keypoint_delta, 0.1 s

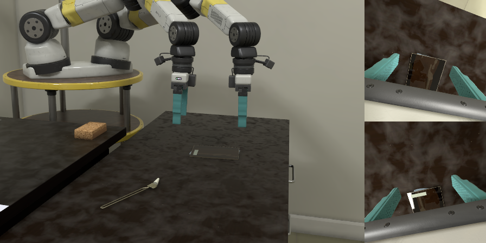R -3 318 1326, -3 100 1, 16 0 99, 110. L 196 316 1293, 3 100 -1, -16 -1 -99, 110. Camera 433, 0 25 97, 100 -2 0

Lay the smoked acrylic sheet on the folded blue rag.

done
